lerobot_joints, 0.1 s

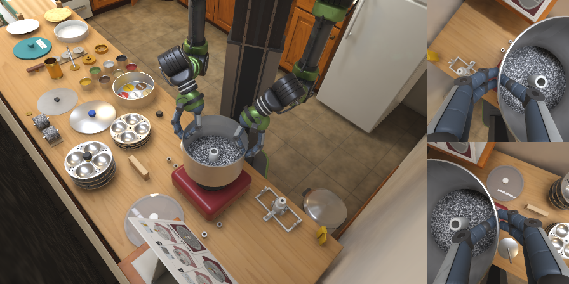R joints -1 -2 136 38 -99 103, 490 -153 294, 47 -4 -88, -8 -100 0, 0, tips 0 -7 144, 12 6 146, -12 7 146. L joints -15 3 129 34 -97 106, 506 55 293, 46 -3 -89, -8 -100 0, 0, tips 0 8 144, 12 -5 145, -12 -6 146. Torso joints 778. Base. Camera 1082 37 1064, -60 -10 -79, -22 97 5
{"right_j1.pos": -1.2, "right_j2.pos": -2.4, "right_j3.pos": 135.9, "right_j4.pos": 37.6, "right_j5.pos": -99.2, "right_j6.pos": 103.3, "right_grip.pos": 0, "right_thumb_x.pos": 0.0, "right_thumb_y.pos": -7.2, "right_thumb_z.pos": 144.5, "right_index_x.pos": 11.5, "right_index_y.pos": 6.0, "right_index_z.pos": 145.6, "right_middle_x.pos": -11.5, "right_middle_y.pos": 7.1, "right_middle_z.pos": 145.9, "left_j1.pos": -15.2, "left_j2.pos": 3.4, "left_j3.pos": 129.5, "left_j4.pos": 34.5, "left_j5.pos": -97.0, "left_j6.pos": 106.2, "left_grip.pos": 0, "left_thumb_x.pos": 0.0, "left_thumb_y.pos": 7.7, "left_thumb_z.pos": 144.2, "left_index_x.pos": 11.5, "left_index_y.pos": -5.1, "left_index_z.pos": 145.3, "left_middle_x.pos": -11.5, "left_middle_y.pos": -5.6, "left_middle_z.pos": 145.5, "t1.pos": 778.2, "forward.pos": 0.0, "left.pos": 0.0, "turn_left.pos": 0.0}

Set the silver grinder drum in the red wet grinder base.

{"right_j1.pos": -1.1, "right_j2.pos": -4.6, "right_j3.pos": 134.3, "right_j4.pos": 37.4, "right_j5.pos": -96.0, "right_j6.pos": 100.9, "right_grip.pos": 0, "right_thumb_x.pos": 0.0, "right_thumb_y.pos": 23.2, "right_thumb_z.pos": 124.0, "right_index_x.pos": 11.5, "right_index_y.pos": -16.6, "right_index_z.pos": 132.2, "right_middle_x.pos": -11.5, "right_middle_y.pos": -17.6, "right_middle_z.pos": 131.6, "left_j1.pos": -15.0, "left_j2.pos": 1.4, "left_j3.pos": 128.0, "left_j4.pos": 34.5, "left_j5.pos": -94.1, "left_j6.pos": 104.1, "left_grip.pos": 0, "left_thumb_x.pos": 0.0, "left_thumb_y.pos": -21.2, "left_thumb_z.pos": 125.2, "left_index_x.pos": 11.5, "left_index_y.pos": 16.9, "left_index_z.pos": 132.3, "left_middle_x.pos": -11.5, "left_middle_y.pos": 17.4, "left_middle_z.pos": 131.5, "t1.pos": 778.9, "forward.pos": 0.0, "left.pos": 0.1, "turn_left.pos": 0.0}
